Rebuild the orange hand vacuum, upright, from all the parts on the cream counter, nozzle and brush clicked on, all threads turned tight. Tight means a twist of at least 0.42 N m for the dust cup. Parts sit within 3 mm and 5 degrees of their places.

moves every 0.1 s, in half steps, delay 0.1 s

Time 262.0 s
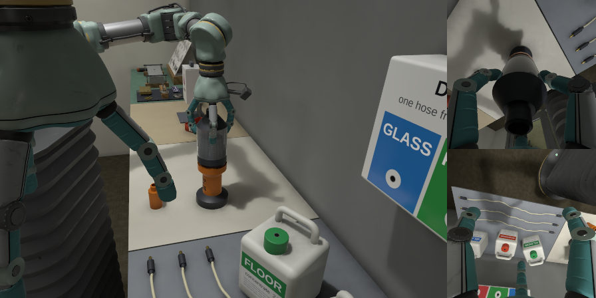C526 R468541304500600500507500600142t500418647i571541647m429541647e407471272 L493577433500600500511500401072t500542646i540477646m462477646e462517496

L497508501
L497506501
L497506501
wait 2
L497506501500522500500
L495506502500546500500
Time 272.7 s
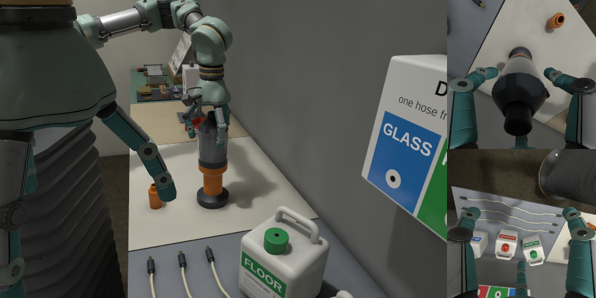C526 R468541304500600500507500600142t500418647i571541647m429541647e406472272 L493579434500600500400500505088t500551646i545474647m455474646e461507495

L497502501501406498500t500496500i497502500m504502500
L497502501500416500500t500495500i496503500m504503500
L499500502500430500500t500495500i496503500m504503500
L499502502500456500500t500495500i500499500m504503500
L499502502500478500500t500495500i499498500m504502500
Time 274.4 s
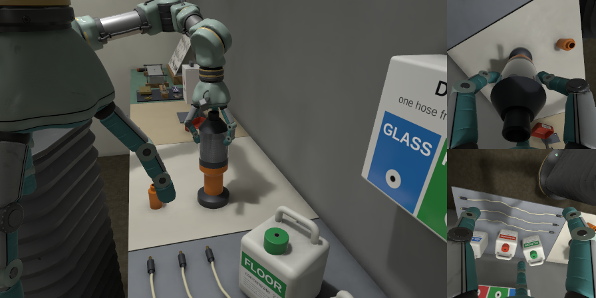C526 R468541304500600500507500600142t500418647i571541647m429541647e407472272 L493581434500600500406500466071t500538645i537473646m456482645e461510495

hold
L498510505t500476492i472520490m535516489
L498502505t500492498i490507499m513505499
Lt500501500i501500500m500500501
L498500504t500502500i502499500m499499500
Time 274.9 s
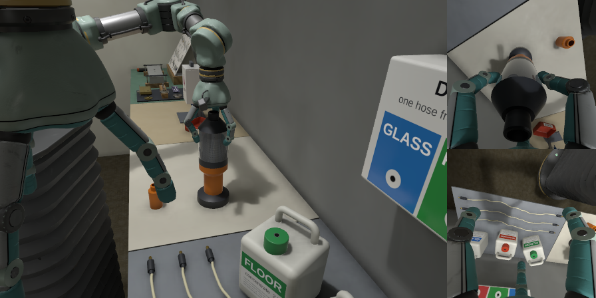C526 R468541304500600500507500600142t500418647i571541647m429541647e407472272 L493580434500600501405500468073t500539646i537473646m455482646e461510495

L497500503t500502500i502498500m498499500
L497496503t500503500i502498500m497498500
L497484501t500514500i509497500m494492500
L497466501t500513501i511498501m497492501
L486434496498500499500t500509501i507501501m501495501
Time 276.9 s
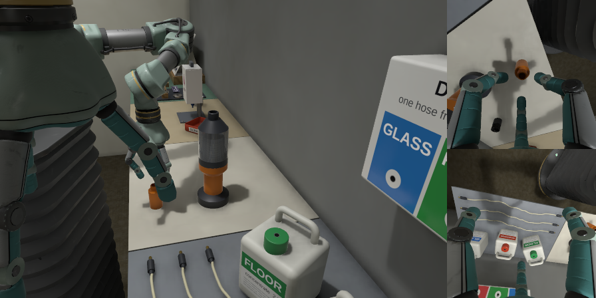C526 R468541304500600500507500600142t500418647i571541647m429541647e406472272 L454606426500600500405500469052t500533646i529483647m471483647e465526493

L496528500
hold
hold
hold
L499514502
L499528502
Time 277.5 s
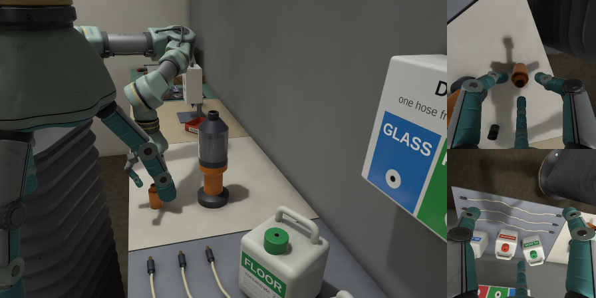C526 R468541304500600500507500600142t500418647i571541647m429541647e406472272 L454611426500600500405500469052t500534646i529483647m471483647e466531492

L499550502
L500560500t500496500i497502500m504502500
L498556499t500495500i496503500m505503500
L497542501i496503500
L497522501t500495500i496503500m505503500
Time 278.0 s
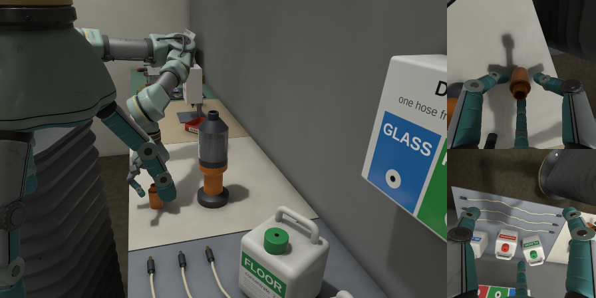C526 R468541304500600500507500600142t500418647i571541647m429541647e406472272 L454620426500600500405500469046t500531646i527484647m473485647e466538491

Lt500495500i496502500m505503500
Lt500495500i496502500m505503500
Lt500495500i496502500m505503500
Lt500496500i499500500m501500500
Lt500495498i492504497m508504496
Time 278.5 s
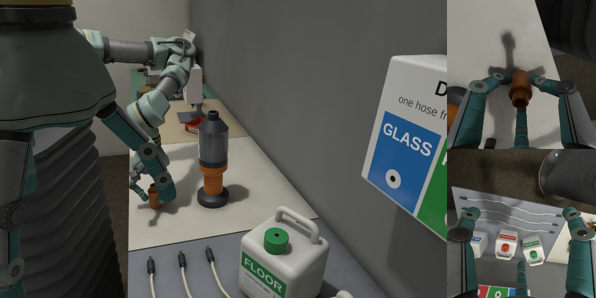C526 R468541304500600500507500600142t500418647i571541647m429541647e406472272 L454622426500600500405500469033t500524647i523487647m479488647e466539491

Lt500484492i477513488m523513487
Lt500474485i465520476m534520475
Lt500471483i463522472m537521472
Lm536520472
L499488502500498500500
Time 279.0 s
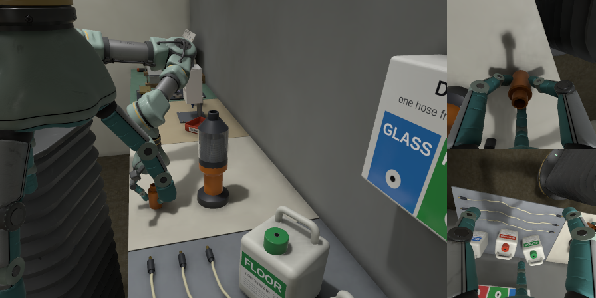C526 R468541304500600500507500600142t500418647i571541647m429541647e406472272 L454622426500600500405500469029t500521646i521488646m481490646e466539491

L500468500500496500500
L504432502500492500500m535520473
L506400501500490500500
L516380503500486500500
L525374507500486500500
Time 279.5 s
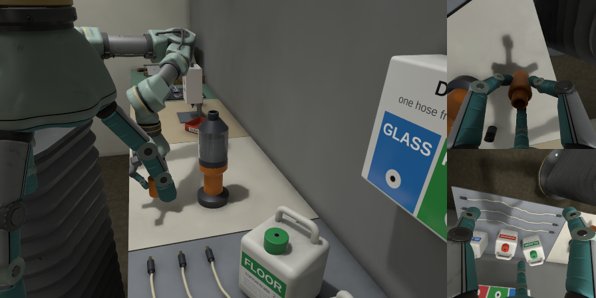C526 R468541304500600500507500600142t500418647i571541647m429541647e406472272 L455610426500600500407500464029t500521645i521488646m481490646e465533492

L537378510500484500500
L547380512500486500500
L553384513500486500500
L557384514500486500500
L560386513500486500500
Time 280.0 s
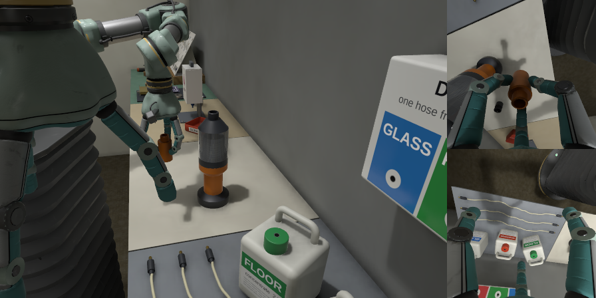C526 R468541304500600500507500600142t500418647i571541647m429541647e406472272 L464584428500600500411500455029t500521645i521488646m481490646e461514497

L562386514500484500500
L562388514500484500500
L562388514500484500500
L567394516500486500500
L573404517500486500500
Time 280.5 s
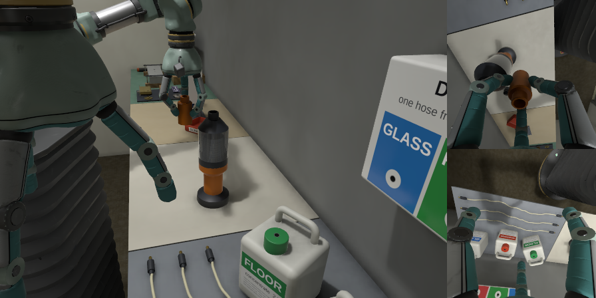C526 R468541304500600500507500600142t500418647i571541647m429541647e406472272 L478559431500600500417500445029t500521645i521488646m481490646e456500498

L581438520501488498500m536519473
L579474519503490499500
L557508514
L531522509
L507520503
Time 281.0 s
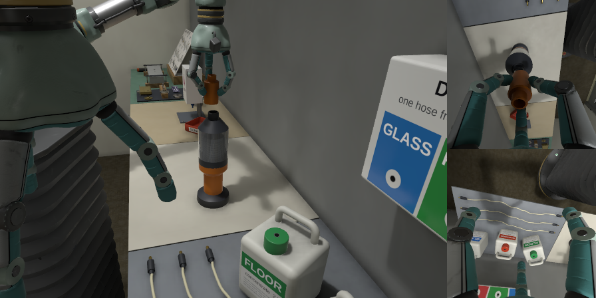C526 R468541304500600500507500600142t500418647i571541647m429541647e406472272 L493550435499600500421500439029t500521645i521488646m482489646e456493494

L499512502
hold
hold
hold
L497514501497500497500
L497524501i464523471
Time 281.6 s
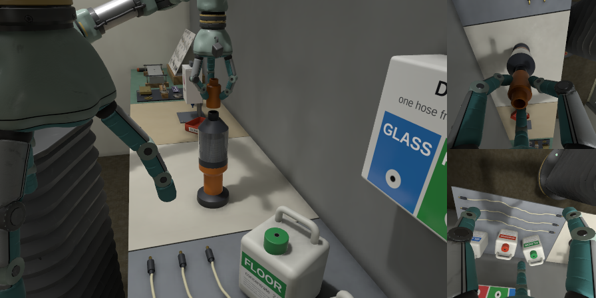C526 R468541304500600500507500600142t500418647i571541647m429541647e406472272 L494552435500600501421500438029t500521645i521488646m482489646e457495494

L495526502497500497500
L497518501
L497512501
L497512501
L497520501
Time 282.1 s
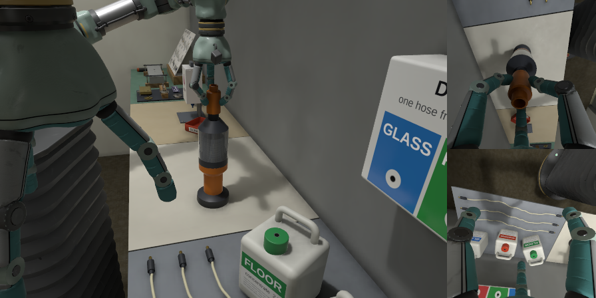C526 R468541304500600500507500600142t500418647i571541647m429541647e406472272 L494556435502600499421501439029t500521645i522488646m482489646e457498496

L497526501
L497532501
L497538501
L497542501i463521472m535519474
L497544501i463520473m535521473
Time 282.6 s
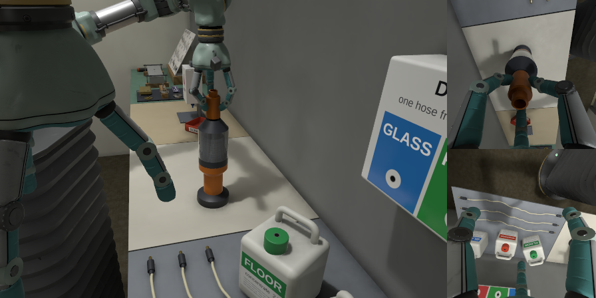C526 R468541304500600500507500600142t500418647i571541647m429541647e407472272 L494559435502600499421501438029t500521645i521488646m482489645e457500496

L499546502
L499538502
L499538502
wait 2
L499526502
L499514502
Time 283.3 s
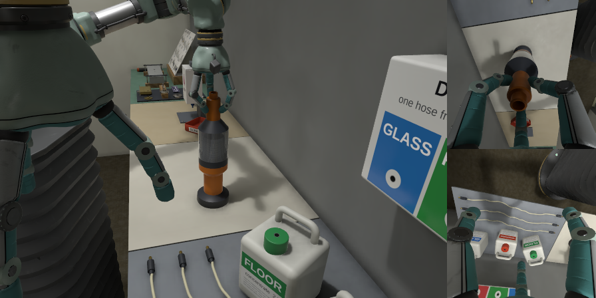C526 R468541304500600500507500600142t500418647i571541647m429541647e407472272 L493561435503600498421502438028t500520645i521487645m482489645e457501497

L499506502
L499500502
L497498501
L497496501
hold
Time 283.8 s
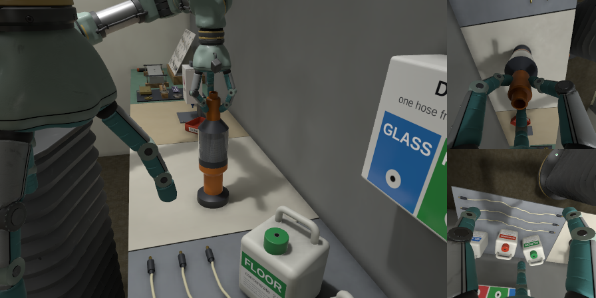C526 R468541304500600500507500600142t500418647i571541647m429541647e407472272 L494560435502600499421501439029t500521645i521488646m482489645e457500496

hold
L497500501t500478488i471517482m528516481
L497504501t500492497i489506496m510506496
Lt500501500i501500500m499500500
Lt500502500i501499500m498499500
L497502501t500503500i502499500m498499500
L498498499t500499500i499500500m501500500
L498484499t500504500i503498500m495497500
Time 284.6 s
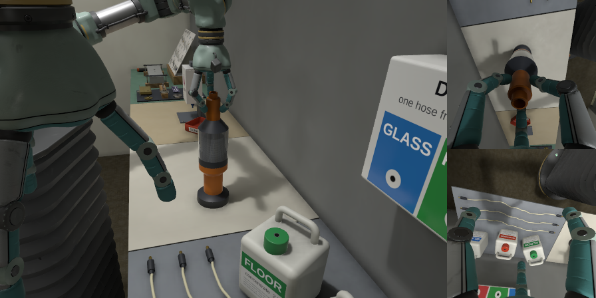C526 R468541304500600500507500600142t500418647i571541647m429541647e406472272 L494560435502600499421501439035t500524645i524487646m479488646e457500497

L497466501500498500500t500509501i508495500m491495501
L499434513i508495500m491495500
L499412528500496500500t500506501i504498500
L498432560t500503500
L498478589500496500500
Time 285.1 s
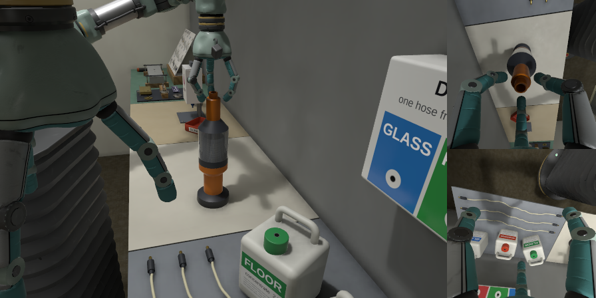C526 R468541304500600500507500600142t500418647i571541647m429541647e406472272 L494551437502600499422501438052t500533646i531482647m471483646e455495496

L499536602t500501500
L500574598502496501500
L499596587
L499606578502496501500
L498608574
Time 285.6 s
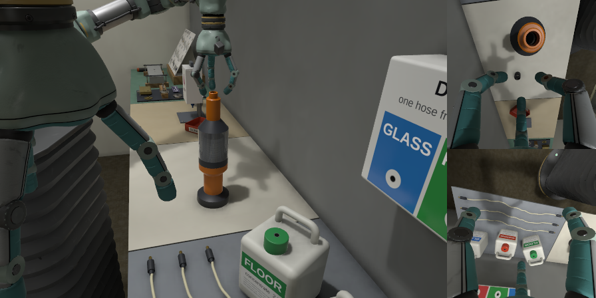C526 R468541305500600500507500600142t500418647i571541647m429541647e406472272 L494556456501600499424501436054t500535647i531482647m470482646e447500508

L498610574500496500500
L498610574
L498610574500496500500
L498610574
L499612572502496501500
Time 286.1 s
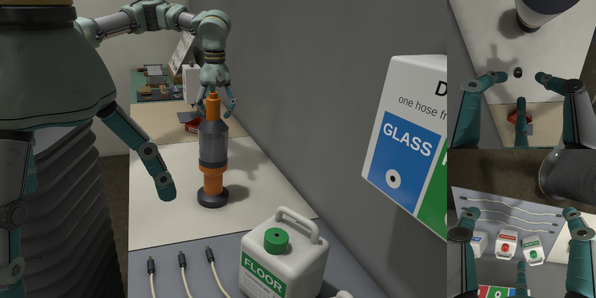C526 R468541304500600500507500600142t500418647i571541647m429541647e406472272 L494579471501600499425500434054t500535647i531483647m470482646e441513518

L498614565
L497618556502496501500
L498614540
L500602526
L499578513
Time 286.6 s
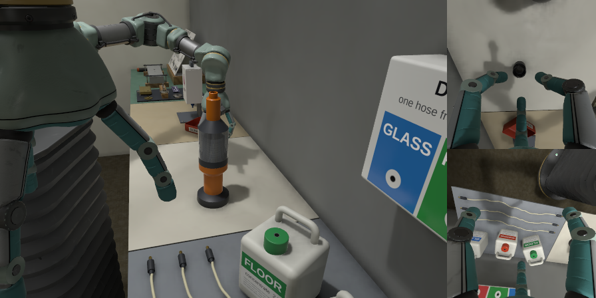C526 R468541304500600500507500600142t500418647i571541647m429541647e406472272 L494604485500600500427500432054t500535647i531483647m470482646e438525522

L498552504
L497528501
hold
hold
hold
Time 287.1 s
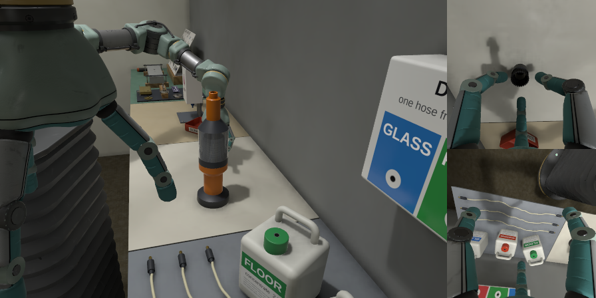C526 R468541304500600500507500600142t500418647i571541647m429541647e406472272 L494615487500600500427500432054t500535647i531483647m470482646e439530521

L498512499
L501526498
L501544498
L501554498t500496500i496502500m503502500e514522489
L498552499t500495500e514520489
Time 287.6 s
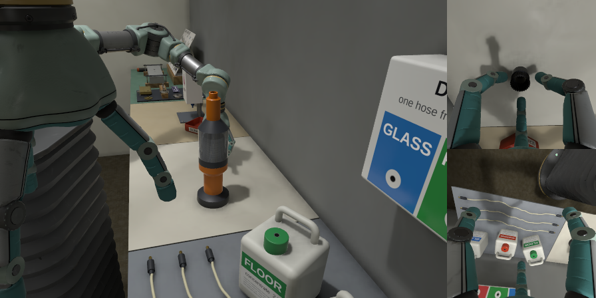C526 R468541304500600500507500600142t500418647i571541647m429541647e406472272 L495619486500600500427500432054t500535647i531483647m470482646e440531520

L498538499t500495500i496502500m503502500e510512491
L498522499t500495500i496502500m503502500
Lt500495500i496502500m503502500
L497502501t500495500i496502500m503502500
Lt500495500i496502500m503502500
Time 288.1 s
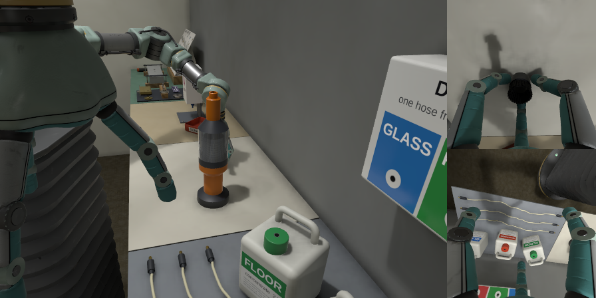C526 R468541304500600500507500600142t500418647i571541647m429541647e407471272 L495626486500600500427500432040t500526647i524486646m475485646e442534519

Lt500495500i496502500m503502500
Lt500499500i499501500m503502500
Lt500494498i493505497m507504498
Lt500483492i478513488m521512489
Lt500472484i466520476m533519478
